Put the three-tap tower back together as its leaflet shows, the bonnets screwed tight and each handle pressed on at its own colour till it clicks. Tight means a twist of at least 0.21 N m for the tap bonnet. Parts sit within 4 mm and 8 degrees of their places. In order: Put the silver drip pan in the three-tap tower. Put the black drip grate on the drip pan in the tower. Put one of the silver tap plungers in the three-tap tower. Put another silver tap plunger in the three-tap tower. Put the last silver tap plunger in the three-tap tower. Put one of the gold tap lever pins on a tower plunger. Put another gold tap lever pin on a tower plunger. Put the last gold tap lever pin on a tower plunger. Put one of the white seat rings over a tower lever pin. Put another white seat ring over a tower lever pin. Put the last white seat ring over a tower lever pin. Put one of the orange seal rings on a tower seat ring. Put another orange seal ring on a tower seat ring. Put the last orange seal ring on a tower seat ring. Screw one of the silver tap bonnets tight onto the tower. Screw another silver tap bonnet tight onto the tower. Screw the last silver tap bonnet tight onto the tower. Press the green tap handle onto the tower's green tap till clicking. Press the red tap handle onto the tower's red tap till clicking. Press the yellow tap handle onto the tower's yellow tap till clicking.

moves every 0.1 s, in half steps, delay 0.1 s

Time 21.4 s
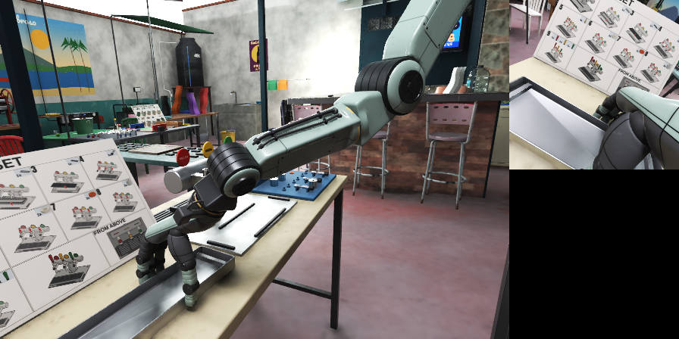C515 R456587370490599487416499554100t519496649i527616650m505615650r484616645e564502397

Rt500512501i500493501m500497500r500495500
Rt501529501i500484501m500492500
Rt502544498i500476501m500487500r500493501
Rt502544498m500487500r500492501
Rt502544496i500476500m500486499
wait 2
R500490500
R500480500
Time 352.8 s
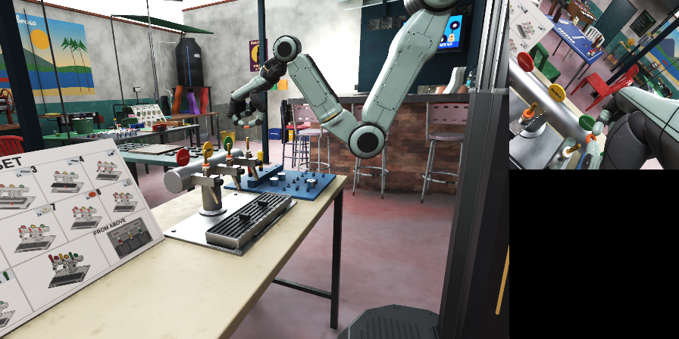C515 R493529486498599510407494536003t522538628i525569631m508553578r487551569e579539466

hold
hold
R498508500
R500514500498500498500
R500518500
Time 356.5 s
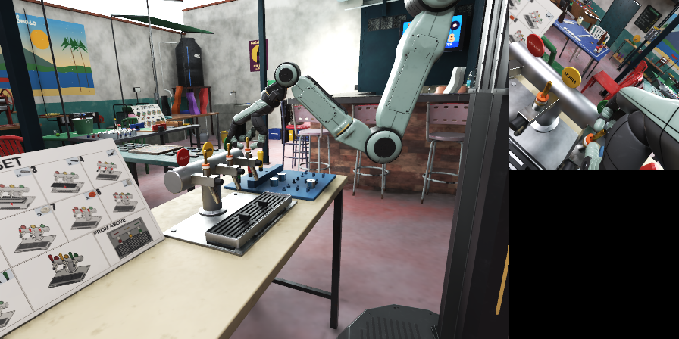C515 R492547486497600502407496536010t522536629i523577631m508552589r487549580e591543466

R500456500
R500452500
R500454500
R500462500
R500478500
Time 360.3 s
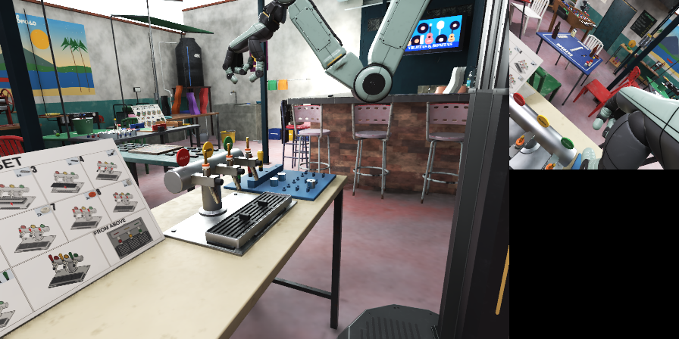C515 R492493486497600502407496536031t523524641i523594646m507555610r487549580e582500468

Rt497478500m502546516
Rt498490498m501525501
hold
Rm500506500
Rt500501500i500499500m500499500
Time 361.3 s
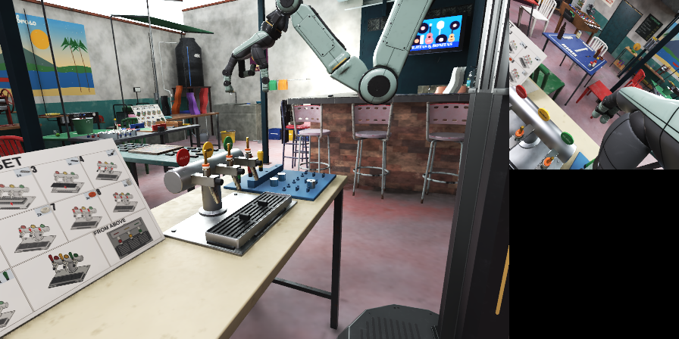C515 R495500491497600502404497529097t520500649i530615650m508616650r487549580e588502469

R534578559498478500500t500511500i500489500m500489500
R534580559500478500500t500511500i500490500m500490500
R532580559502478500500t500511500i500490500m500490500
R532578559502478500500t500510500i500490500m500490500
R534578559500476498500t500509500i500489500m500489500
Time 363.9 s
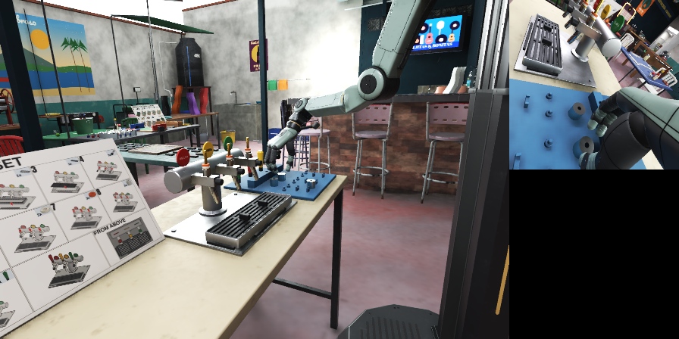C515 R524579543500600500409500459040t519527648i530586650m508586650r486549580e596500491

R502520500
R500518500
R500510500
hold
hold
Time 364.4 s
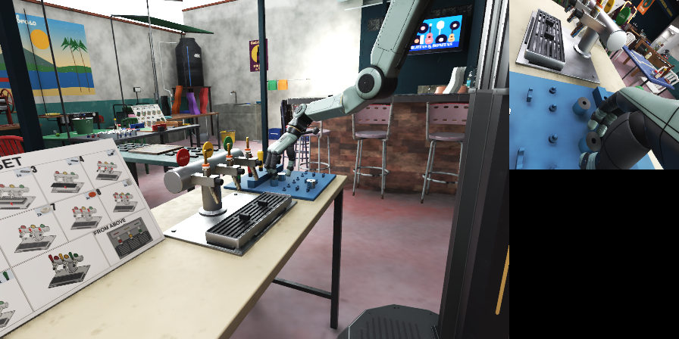C515 R524584543500600500409500459040t519527648i530586650m508586650r486549580e595499493

Rt500501500i500499500m500499500
Rt500505500i500495500m500495500
hold
Rt500504500i500495500m500495500
Rt500503500i500495500m500495500
Rt500503500i500495500m500495500
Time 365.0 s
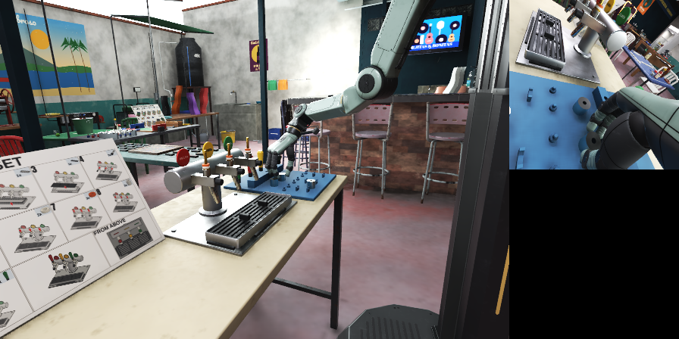C515 R525584543500600500409500459029t520532648i530580650m508580650r486549580e595499493

Rt499500500i500495500m500495500
Ri500499500m500499500
Rt500506499i500499499m500498499r500500499
Rt501512498i500497499m500497498r500500496
Rt502514497i500495499m500495498
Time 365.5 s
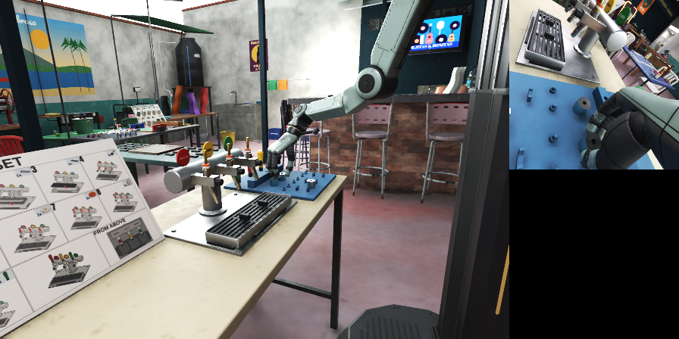C515 R525584543500600500409500459025t519532649i530577650m508577650r486549579e596499493

Rt501512497i499495499m500494498r500500496
Rt501512497i499493499m500492498r500500497
Ri499493498r500500497
Rr500501497
R500498500m500493497r500501497
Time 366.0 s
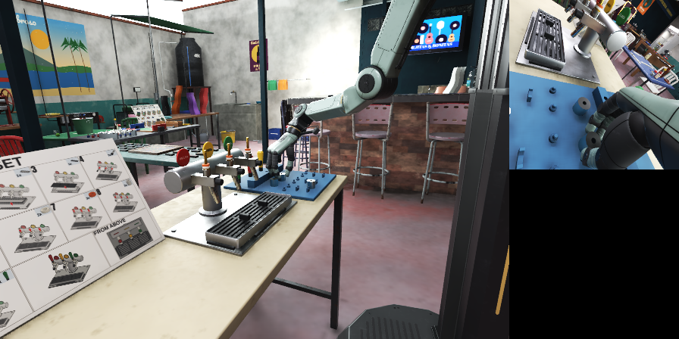C515 R525584543500600500409500459023t520534649i531576650m508576650r486549573e596499493

R500488500
R500476498r500501497
R495462490500496500500
R490450479500494500500
R484440463500488500500t500513497r500501498
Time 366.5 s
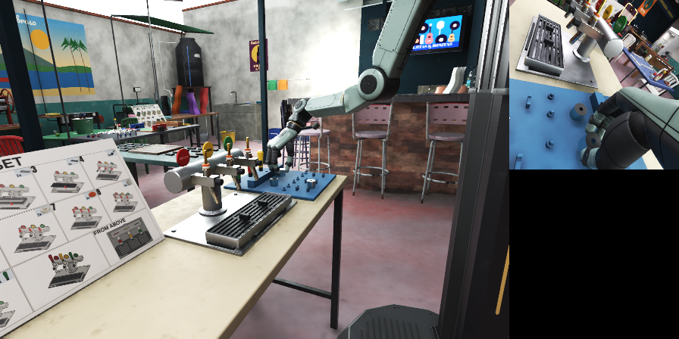C515 R524577542500600500410500457023t520534649i531576650m508576650r486550569e596500491

R479436450500484500500
R472432438498480500500
R469430431498478498500
R469428431498476498500
R469428429498476500500
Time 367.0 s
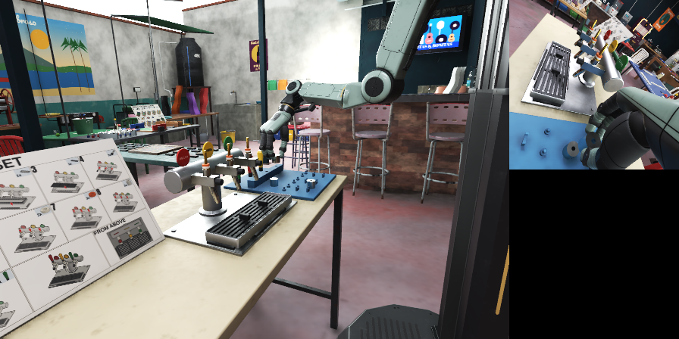C515 R517559526500600501418501442023t520534649i531575650m508576650r486551567e597502484

R467428429498478500500
R467428429498478500500
R467428429498476500500
R467430429498476500500
R463432429498474500500
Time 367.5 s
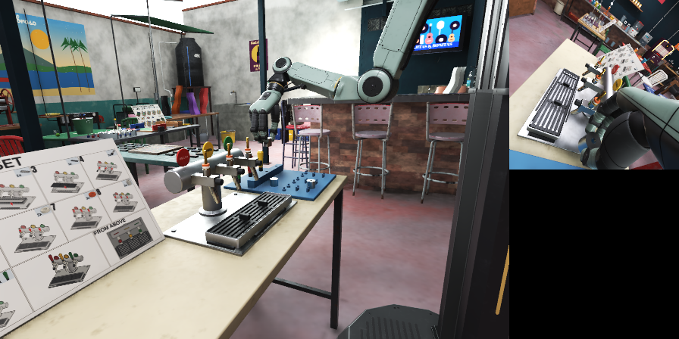C515 R509539506500600501433501426023t520534649i531575650m508576650r486551567e592501481

R457438428498472498500
R449444427498470498500
R444452423498468500500
R442462421498472500500
R442470417498476500500
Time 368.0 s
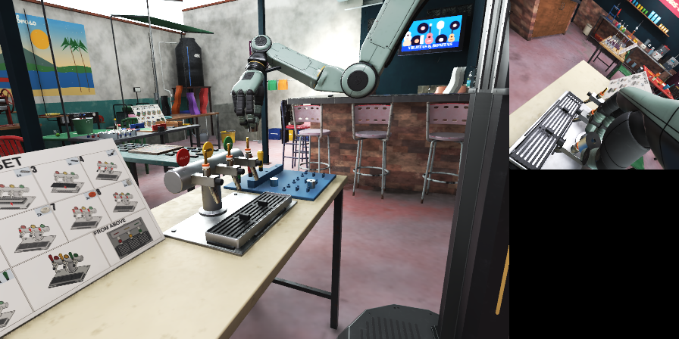C515 R496524486500600501456501410023t520534649i531575650m508576650r486551567e579497481

R445480413498480500500
R447488411498486500500
R449492409498490500500
R447494409498492502500
R449496409498494502500
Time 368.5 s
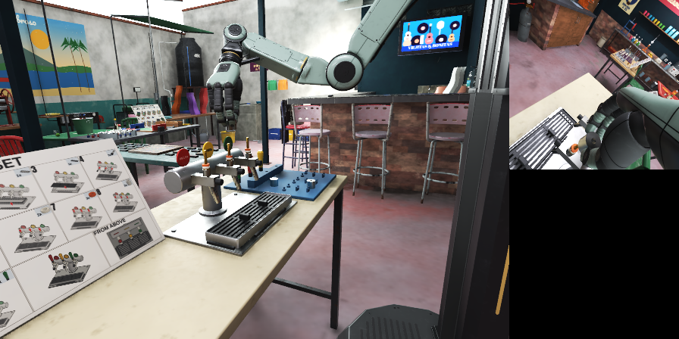C515 R481520461501600501470501405023t520534649i531575650m508576650r486551567e565491475

R449496409498494502500
R454496416498492502500
R459500428498494502500
R471504447500496502500
R481504468
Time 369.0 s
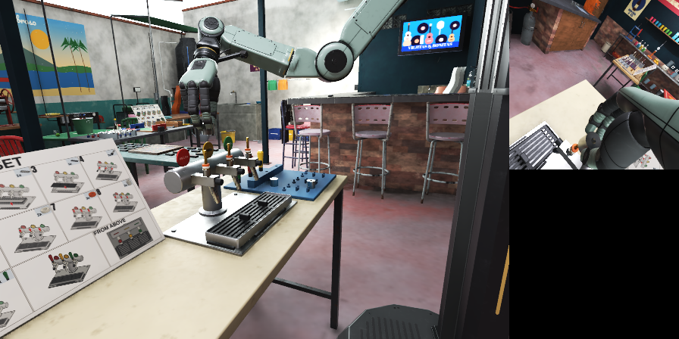C515 R469520439501600500476501403023t520534649i531575650m508576650r486551567e554485466

R491502487498500502500
R498500496
hold
hold
R500512500
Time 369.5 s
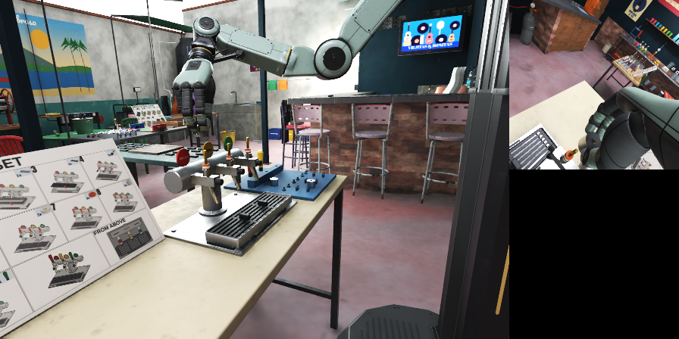C515 R467520436500600500477500403023t520534649i531575650m508576650r486551567e552483464

R502526500500500502500
R502534500
R502536500498500502500
R502538500
R502538502
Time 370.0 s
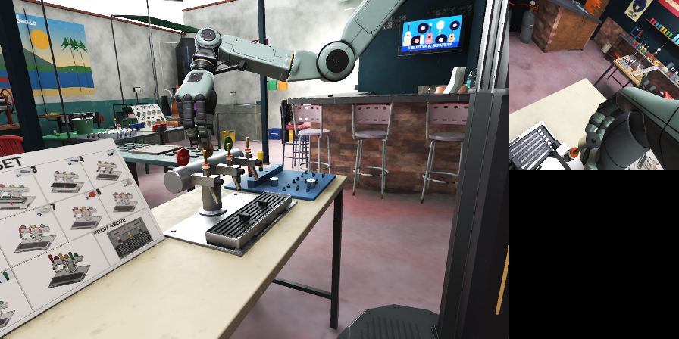C515 R467529436499600499477499403023t520534649i531575650m508576650r486551567e554485464

R500532500
R500526500
R500522500
R500518500
R500520500
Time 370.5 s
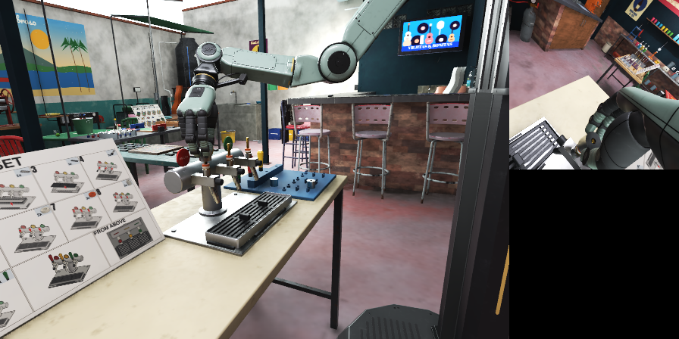C515 R467537436499600499477499403023t520534649i531575650m508576650r486551567e555486464

R502522500t501513497i499495499
R500520500
R500516502
R502510504
hold
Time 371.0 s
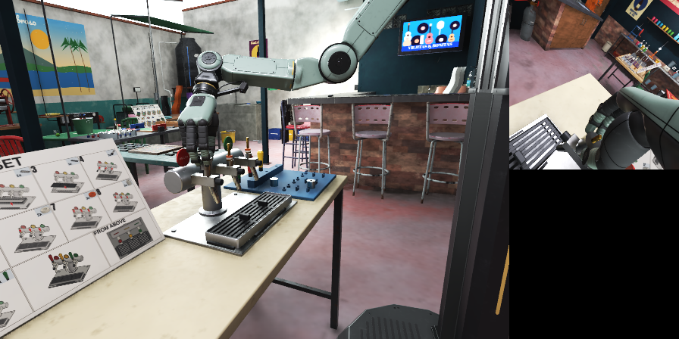C515 R467542436499600499477499403023t520534649i531576650m508576650r486551567e555486464

R502500500
R504500498
R502502496
R497502494
R496500496
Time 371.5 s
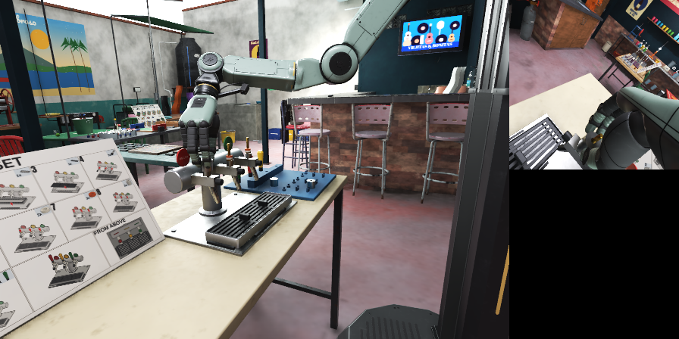C515 R467543436499600499477499403023t520534649i531576650m508576650r486551567e556487464

R494500501
R496500502
R498500504
R502500504
R504500504
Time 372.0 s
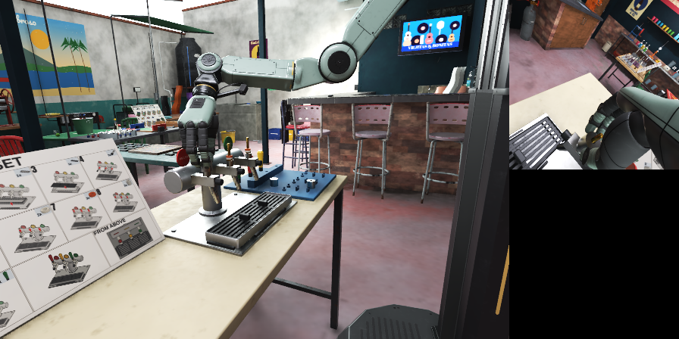C515 R467543436499600499477499403023t521534649i531576650m508576650r486551567e555486464

R502502500
R500504498
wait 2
Rt500507498i499497499m500497499
Rt501500500i500499500m500499500
Rt500499500i500501500m500501500
R504500500500498500500
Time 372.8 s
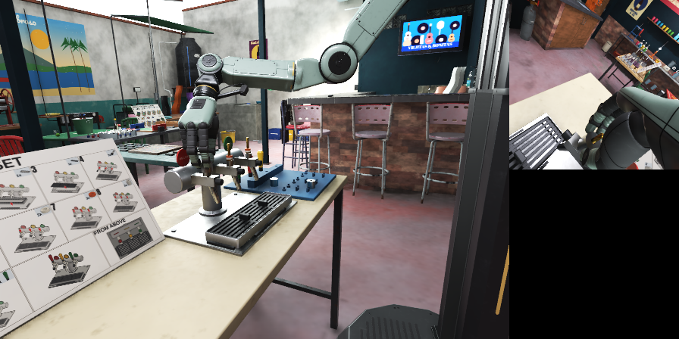C515 R467543436499600499477499403025t521532649i531577650m508577650r486551567e556486464

R520500496502490500500t500499500i500501500m500501500
R534498495502484498500i500502500m500501500
R527498509502488498500t500496500i500505500m500504499r500500501
R507498525i500506500m500506499r500498506
R483500530t499498500r500497508
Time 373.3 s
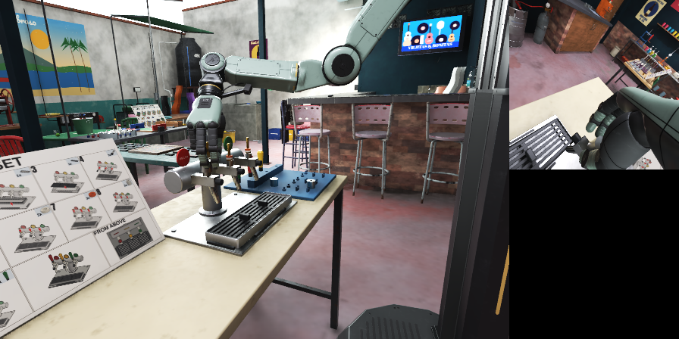C515 R472543437499600500485500401034t521530649i531581650m508584651r486551568e558488464

R464500524r500497508
R453500515m499494498r500499506
R452500503m499490498r500500504
R459500492i498494499m500493498
R470500481i498491498m500498500
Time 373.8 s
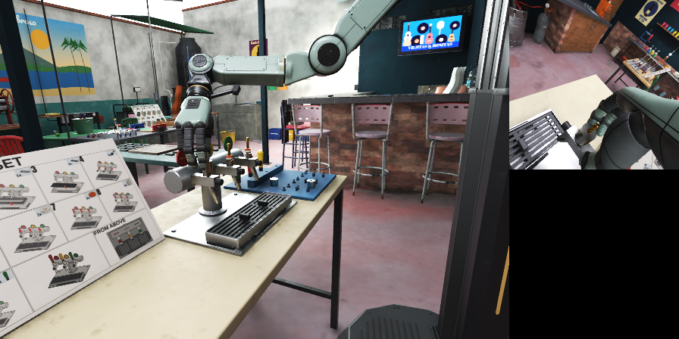C515 R463543439500600500485500401039t520529649i532589651m508584649r486548579e549481465

R489498471m500500501r500500501
R509498467i500499500m500501501
R525500469i500502501
R536500478
R545500489i500501500
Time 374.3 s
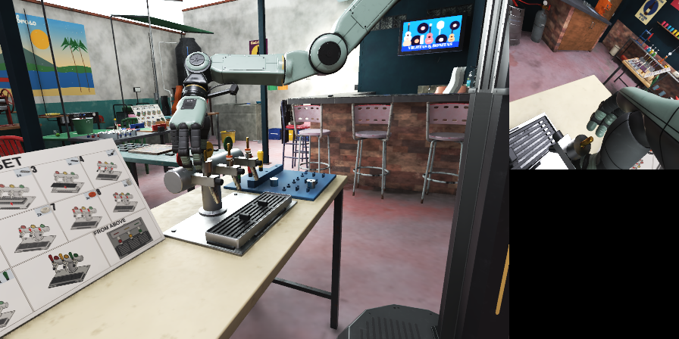C515 R463543432499600501485501401040t514525649i531583650m508584650r486548580e548480462

R550502499t508506500
R543502508t510511499
R530500517t507511499
R509500529t501503499
R490502537t498498500
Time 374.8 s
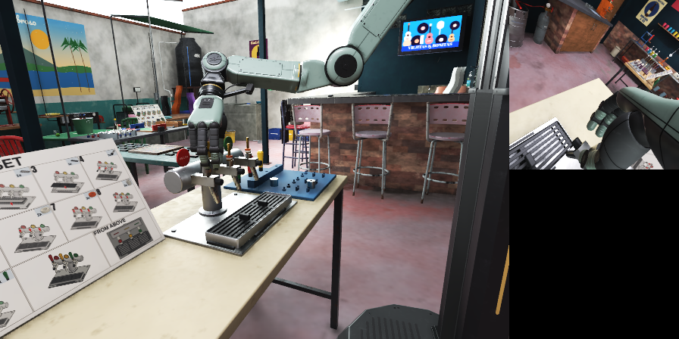C515 R474543434499600501485500401033t522531648i531584650m508584650r486548580e559488463

R473502533
R462500524
R455500512m499492499
R452502505502502500500m499489498
R457500494i499494499m500492498
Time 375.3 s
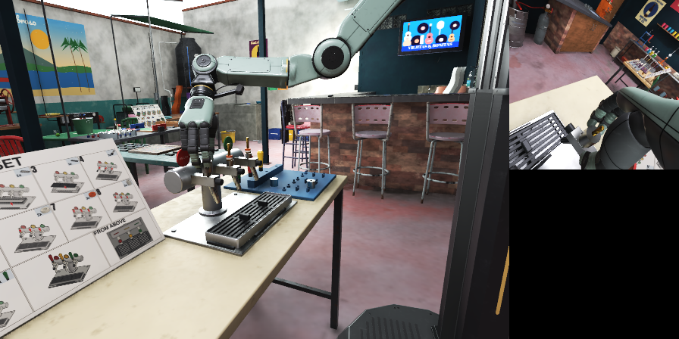C515 R466543439500600500486500401040t520529648i532590651m508585650r486548580e551483465

R470500483i498492499m500499500
R493500469i499494499m500502500
R510498463i500499500
R527498467i500501500
R536500478
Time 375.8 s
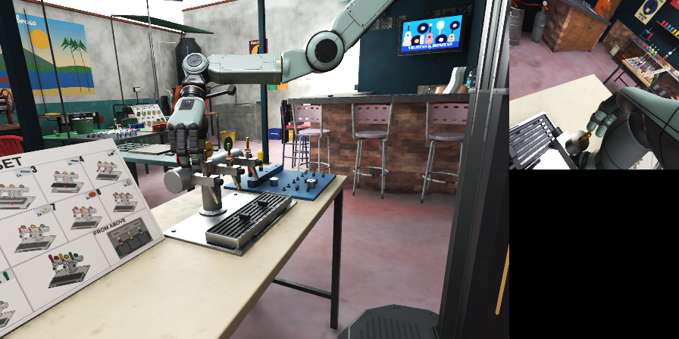C515 R462543433500600501485501401036t519528649i530582650m508583649r486548580e546478463

R545502491i500501500
R550502499t509507500
R545502508t511511500
R530500517t507511499
R507500529t501502500
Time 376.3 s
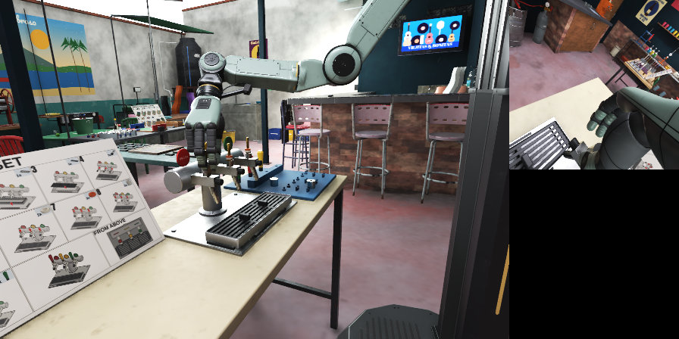C515 R473543433499600501485501401035t521529649i530583650m508584649r486548580e557487462

R488502537t498498500
R473502533t497497500
R462500524m500498500
R455500514m499492499
R454502505m499489498
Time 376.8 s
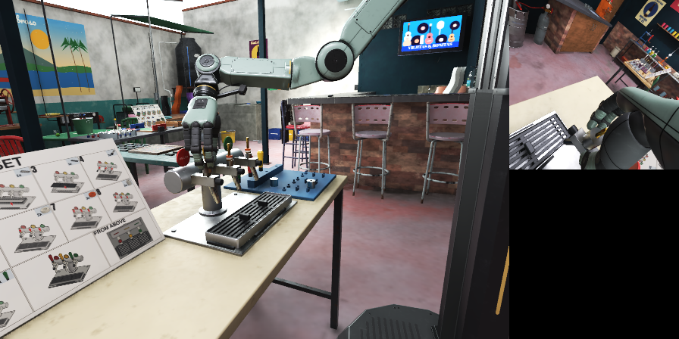C515 R468543439500600500485500401041t520528648i532588650m508591651r486548580e554484465

R459500494m500492498
R470500483i499492499m500499500
R491500471i499494499m500502500
R510498463i500499500
R527498467i500501500m500502500
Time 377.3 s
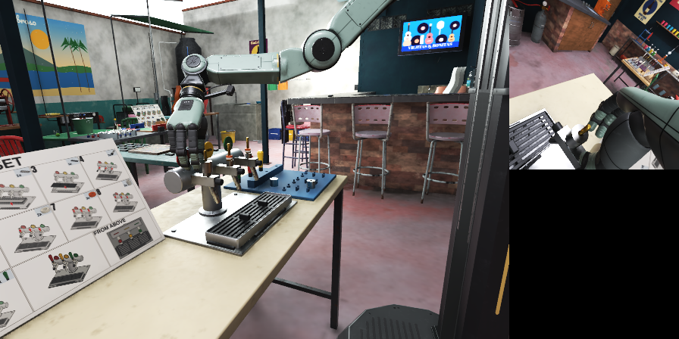C515 R461544435501600500485501401035t520528648i530582649m508583649r486548580e545477464

R536500478
R545502491i500501500
R550502499t508507500
R543502506t510511500
R528500517t506510499
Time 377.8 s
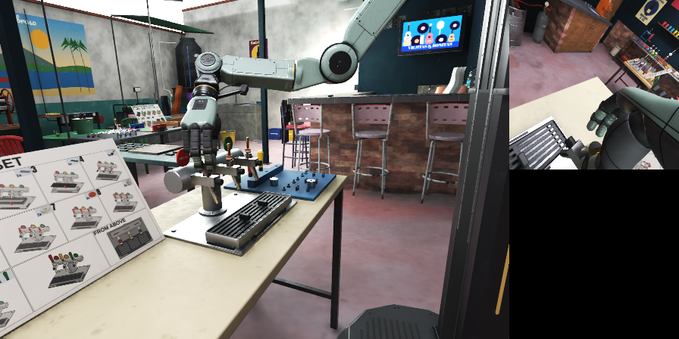C515 R471543433500600501485501401039t519526649i530583650m508584649r486548580e555486462

R509502531t500502500
R490502537t498498500
R473502533
R462500524
R455500512m499492499
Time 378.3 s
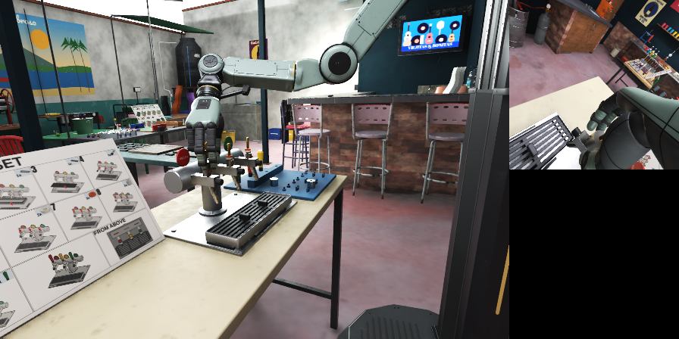C515 R470544439500600500485500401040t520529648i530583650m509592651r486548580e556486465

R454500505m499489498
R457500494m500492498
R470500483i499492499m500499500
R491500471m500502500
R511498465i500499500
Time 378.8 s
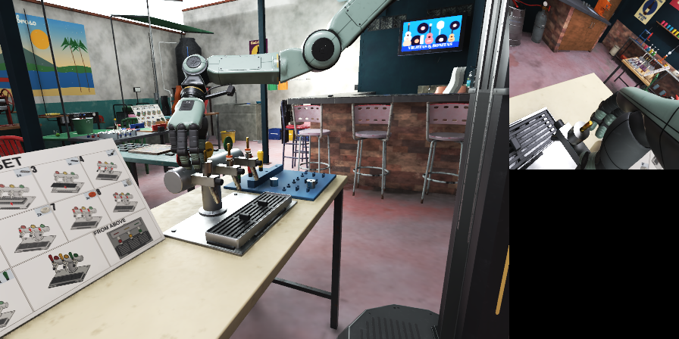C515 R460544437501600500485500401035t520528648i531583650m508582649r486548580e545477465

R527498467i500501500m500501500
R536500478
R545502489
R550502499t507507500
R543502506t509511500
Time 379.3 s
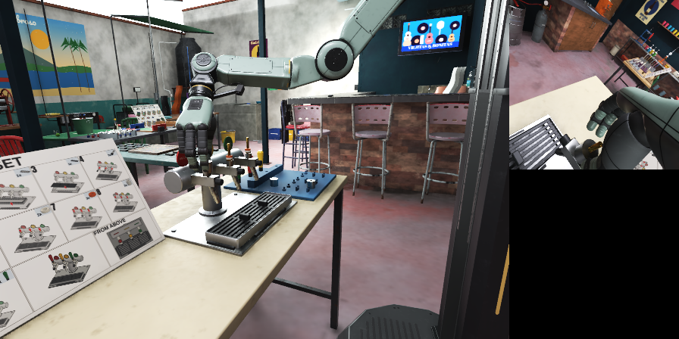C515 R468544432500600501485501401044t515520649i531583650m508583649r486548580e553484462

R528500517t506510499
R507502531t501502500
R493502535t498499500
R492500523t497498500
hold
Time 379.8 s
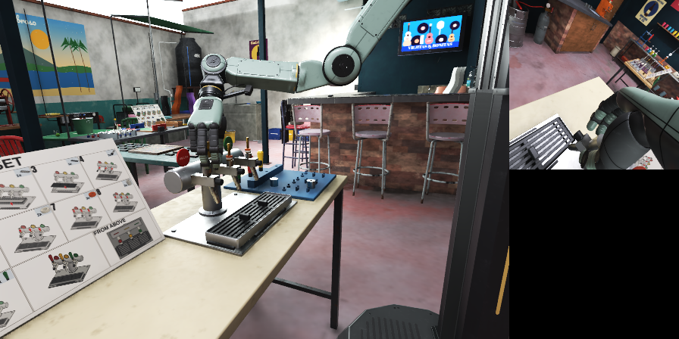C515 R473544438500600500485500401036t520530649i531583650m508587650r486548580e558488464

hold
R496502504t500499500m500494499
hold
R495500507m499493499
R481500512
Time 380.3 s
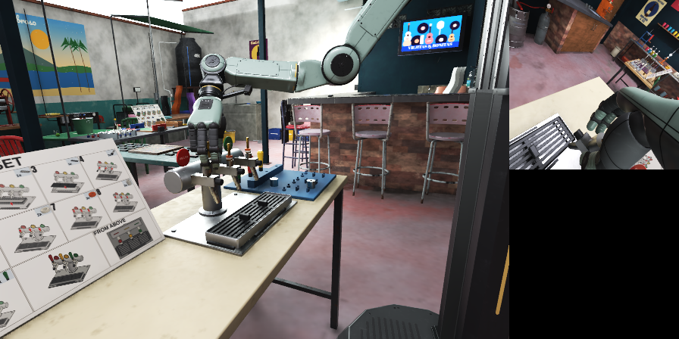C515 R472544438500600500485500401038t519529648i531583650m509588650r486548580e557487465

R464502520m499491498
R451502517
R452502507m499486496
R459500494m499490497
R472500481i498492499m500501500
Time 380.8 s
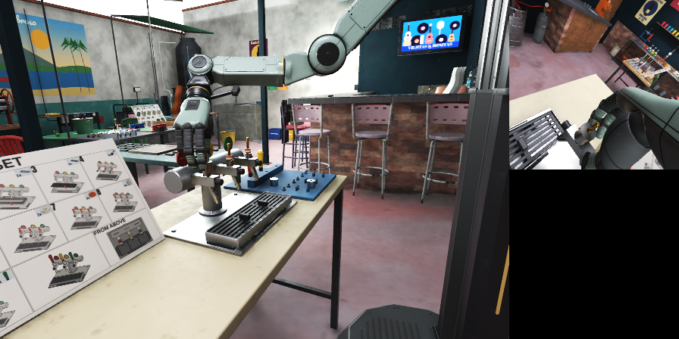C515 R463544439501600500485500401036t519528648i532589650m508579648r486548580e549480465

R493500471i499495500m500505502
R509498465i500499500m500506502
R525500469i500501500m500503501
R536500480
R545502491i500501500
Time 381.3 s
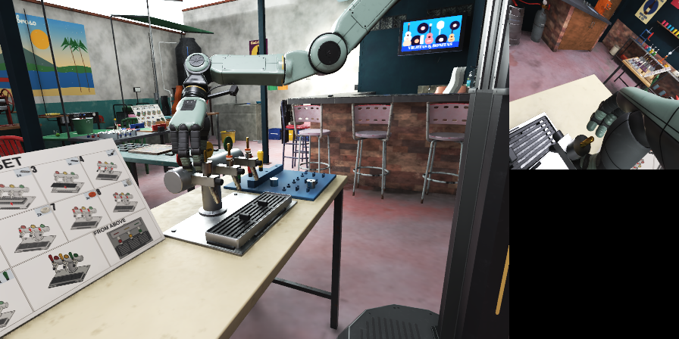C515 R463544432499600501485501401039t514525648i530583650m508583650r486548580e548480462

R550502499t508506500
R545502506t510510500
R530500517t507510499
R507502531t501502500
R490502537t498499500
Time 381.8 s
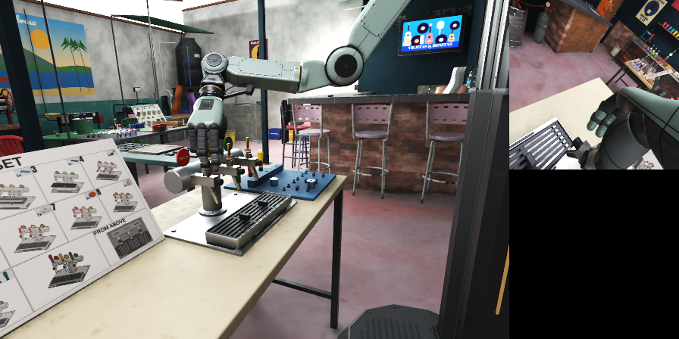C515 R473544434499600501485501401034t522531648i530584650m508583650r486548580e559488463

R475502531
R462500524
R455500514m499493498
R452500505i500499500m499489497
R457500494i499494499m500492498
